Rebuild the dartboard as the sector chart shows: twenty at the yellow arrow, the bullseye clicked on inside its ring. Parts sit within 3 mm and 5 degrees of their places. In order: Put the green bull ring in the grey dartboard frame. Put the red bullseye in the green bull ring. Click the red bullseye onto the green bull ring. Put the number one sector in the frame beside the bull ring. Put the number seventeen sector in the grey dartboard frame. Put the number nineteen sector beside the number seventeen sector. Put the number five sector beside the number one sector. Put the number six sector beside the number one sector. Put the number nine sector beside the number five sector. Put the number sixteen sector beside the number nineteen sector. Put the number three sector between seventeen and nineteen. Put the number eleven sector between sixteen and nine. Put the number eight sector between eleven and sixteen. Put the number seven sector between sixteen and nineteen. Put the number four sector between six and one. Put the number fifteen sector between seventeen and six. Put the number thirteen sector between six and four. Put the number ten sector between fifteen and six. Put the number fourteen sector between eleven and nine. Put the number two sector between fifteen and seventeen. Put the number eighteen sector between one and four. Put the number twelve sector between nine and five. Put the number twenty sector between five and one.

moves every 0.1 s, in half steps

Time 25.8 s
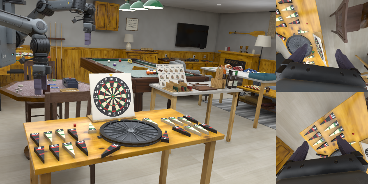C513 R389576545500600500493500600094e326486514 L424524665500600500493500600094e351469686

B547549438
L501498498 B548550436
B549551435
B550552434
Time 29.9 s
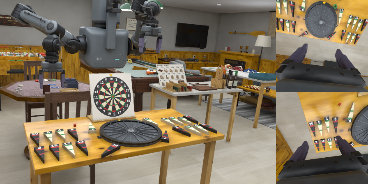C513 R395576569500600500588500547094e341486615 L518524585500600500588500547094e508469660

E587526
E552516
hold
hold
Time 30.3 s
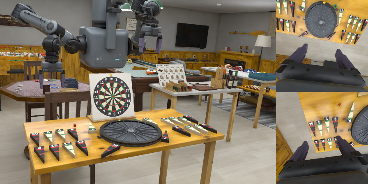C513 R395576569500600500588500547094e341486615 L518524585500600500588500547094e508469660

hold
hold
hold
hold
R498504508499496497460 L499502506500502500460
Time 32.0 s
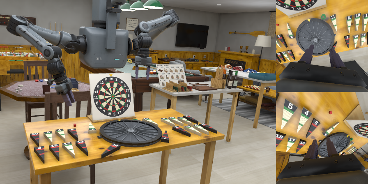C513 R417603589534593516517478596031e335502612 L512570624501600499600499504054e554473680

R555518528480450499500 L489628573502524501500e535552484
R548518538479448502500 L490634571502524501500e527562473
R535520545478448507500 L490640571500522500500e520570465
R520522549479448510500 L490644571500522500500e513580457
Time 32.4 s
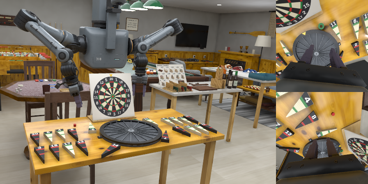C513 R426607598525596513477493597031e349494603 L509600640501600500599499486054e560486674

R506524550480448512500 L489642569499522502500
R491528545481450515500 L489628560499520502500e524622470
R479534541484450519500 L492610550500518500500e533638488
R472548537483444520500e573512463 L495578536500512500500e524602497
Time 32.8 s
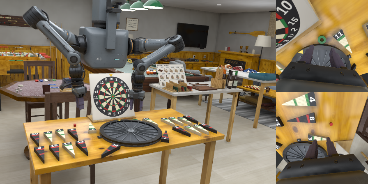C513 R423614607509599506441500581031e365489596 L507627652500600501596501472054e565512668

R468560535484440519500e566540460 L498546521498506499500e507552499
R468564535489448512500e550550465 L500520509
R470562536495462506500
R477546527497478501500
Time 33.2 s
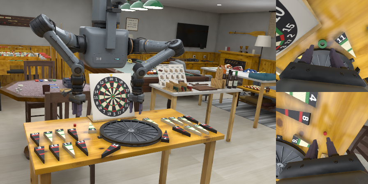C513 R417628615500600501417500556031e376499588 L507631654500600500596500471054e566519667

R485528517500490500500
R492512507500496500500
hold
hold
L502504501
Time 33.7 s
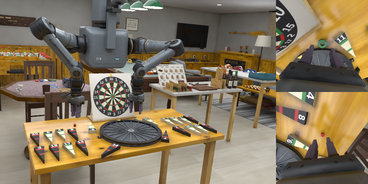C513 R415630616500600500415500553031e376503587 L507631654500600500596500471054e566519667

L502508501
L502514501
L502520501e507530504
L502528501e512542508
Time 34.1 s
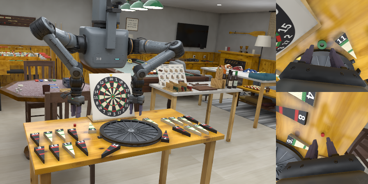C513 R415630616500600500415500553031e376503587 L507634654500600500596500471054e567522668

L500532500502500501500e505542507
L500534500e504530502
L500532500
L500530500
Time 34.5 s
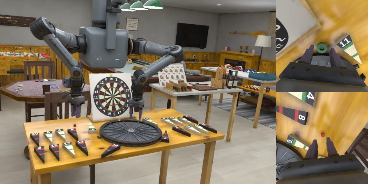C513 R415630616500600500415500553031e376503588 L507641654500600501596500470054e567530668

L500524500
L500516500
L500508500
hold
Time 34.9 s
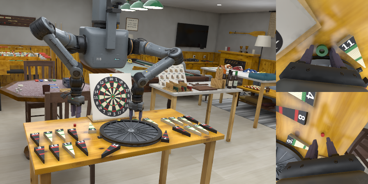C513 R415630616500600500415500553031e376503588 L507645654500600501596500470054e566533668

hold
L500500500500500500476
hold
hold
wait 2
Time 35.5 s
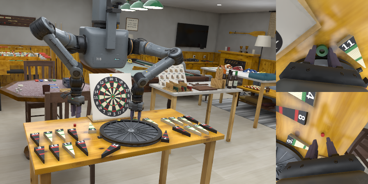C513 R415630616500600500415500553031e376503588 L507645654500600501596500470038e566533668

hold
hold
L500490500
L500480500
L501468498
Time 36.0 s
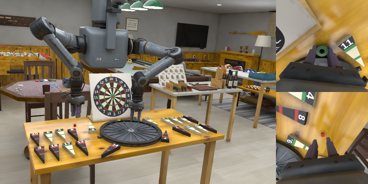C513 R415630616500600500415500553031e376503588 L507643654500600500596500470038e567531669

L499460493500504500500
L497464480500510500500
L494476463500514500500e486474484
L493488444500522500500e478478473
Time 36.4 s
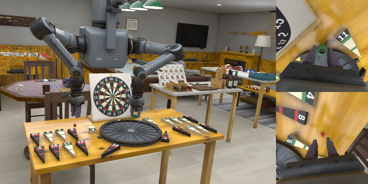C513 R415630617500600500415500553031e376503588 L507636650500600500593500464038e566526667

L490496427500528500500
L488500418500532500500
L487500412498534499500
L488500410498534499500
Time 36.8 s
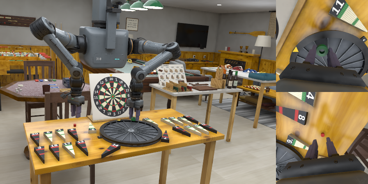C513 R415630616500600500415500553031e376503587 L505635632500600500582500443038e558524660

L488500410500534500500e456490464
L488500410499534502500e450490465
L488500413497534501500
L488502427498530499500
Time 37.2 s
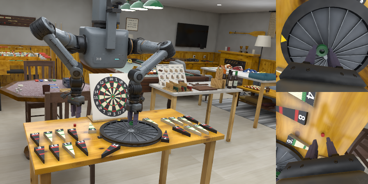C513 R415630616500600500415500553031e376503587 L502635613500600500565500424038e548522652

L491500439500524500500
L494502459500518500500
L497502476498510499500
L498502490498504499500
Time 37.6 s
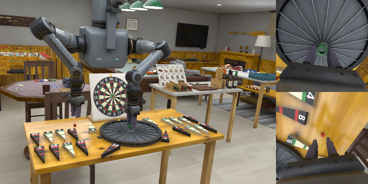C513 R415630616500600500415500553031e376503588 L500636603500600500553500415038e541523648

hold
hold
hold
L501502498502500501500
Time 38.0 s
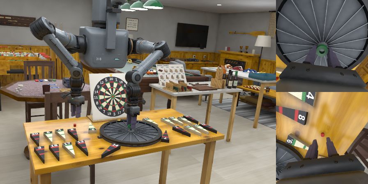C513 R415630616500600500415500553031e376503588 L501636603500600500553500415038e540523648

L503506499
L503510499
L500512500
L500514500
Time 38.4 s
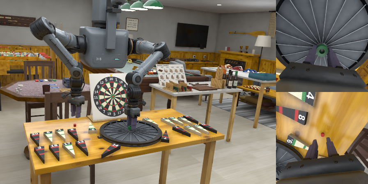C513 R415630616500600500415500553031e376503588 L501638602500600501553501415038e540525648

L500512500
L500510500
L500506500500500500512
hold
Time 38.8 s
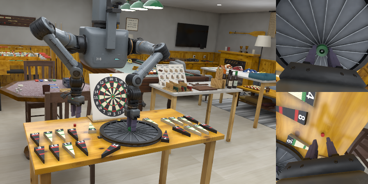C513 R415630616500600500415500553031e376503588 L501640602500600501553501415038e540526648

hold
hold
hold
hold
hold
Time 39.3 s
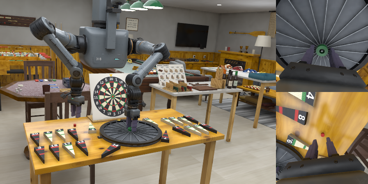C513 R415630616500600500415500553031e376503588 L501640602500600501553501415050e540526648

L500492500
L504482502500502500500
L515472510500508500500e514468507
L532466521500516500493
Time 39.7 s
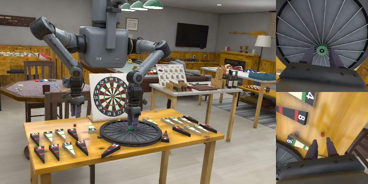C513 R415630616500600500415500553031e376503587 L503635604500600500549500413050e541523649

L558468536500528500500
L577478551500538500500
L594488562500546500500e585482562
L602496568500550500500e594504575
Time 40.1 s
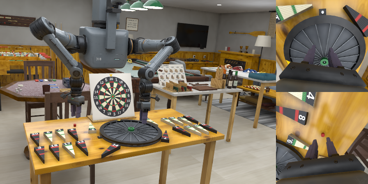C513 R415631616500600500415500553031e376503588 L521631616500600500520500402043e556515659

L604500574502552501500e595514587
L606500570500554500500e587516594
L607504571500554500500e581526605
L607500571500554500500e569530610
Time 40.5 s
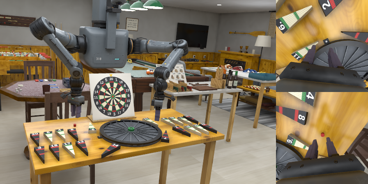C513 R415630616500600500415500553031e376503588 L545631632500600500480500402043e576519680

L607500571501554498500e560518612
L606502570500552500500e544512606
L607500568500554500500e535506603
L605504572500554500500e527510601
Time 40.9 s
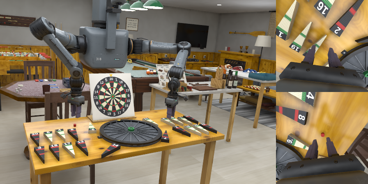C513 R415630616500600500415500553031e376503588 L568631648500600500442500418043e586522704

L606506570500554500500e519516598
L604514569500552500500
L591518560500546500500
Re500502500 L575516547501538498500e502512548
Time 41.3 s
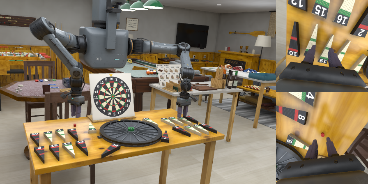C513 R415630617500600500415500553031e376503588 L589634662499600500417500444043e589525723

L551514533501526498500e499514533
L531510523500516500500e500504518
L514504507
R500500500 L504500500
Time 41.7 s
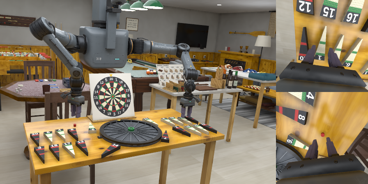C513 R415630616500600500415500553031e376503587 L595636666500600500412500453043e589526728

hold
hold
R497494496503504499500
R494484490505508498500
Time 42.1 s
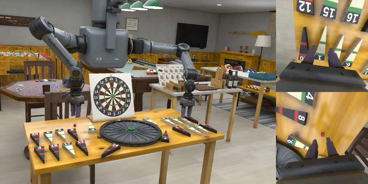C513 R415629616501600502416500555031e375502588 L595636666500600500412500453043e589526728

R489472483510514494500
R486460479515520488500
R486448479519528481500
R494442486523532473500
